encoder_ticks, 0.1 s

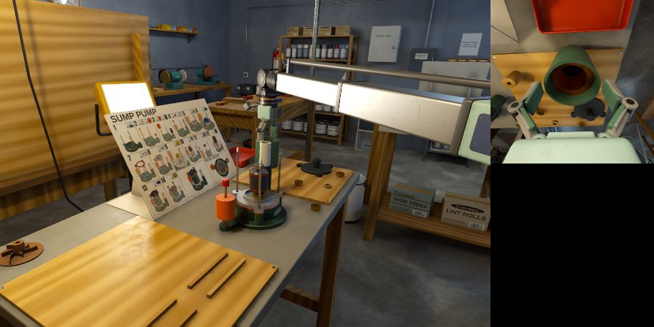R joints 33 92 285 285 0 -92 -34, 908 -568 101, 0 0 -100, 1 -100 0, 96. Torso joints 666. Base. Camera 372 487 406, 49 -81 -32, -86 -52 2
2429,3099,285,285,2047,996,1663,96,666,0,0,2048

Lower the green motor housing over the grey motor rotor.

2430,3085,285,285,2049,1009,1663,96,667,0,0,2048
